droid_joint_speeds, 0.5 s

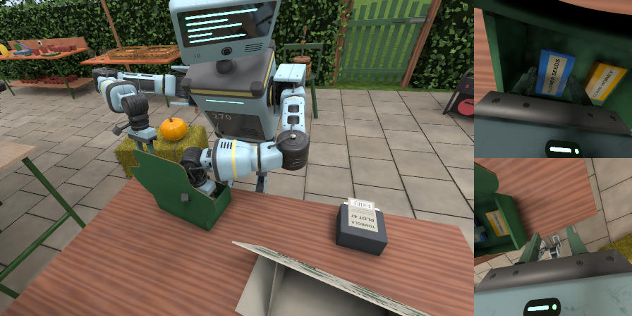R joints 147 58 -110 129 -86 82 -102, 431 -251 150, 17 -3 -99, -15 -99 0, 50. L joints 112 16 -89 90 83 -88 65, 507 28 33, -1 -1 -100, -15 -99 1, 64. Torso joints 366. Base. Camera 944 380 657, -72 -33 -62, -35 93 -9

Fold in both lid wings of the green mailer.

[-0.01, 0.09, 0.09, -0.06, 0.07, -0.03, -0.74, 0.55, 0.26, 0.19, 0.20, 0.19, 0.24, -0.23, -0.17, 0.42, 0.003, 0.000, 0.000, 0.000]
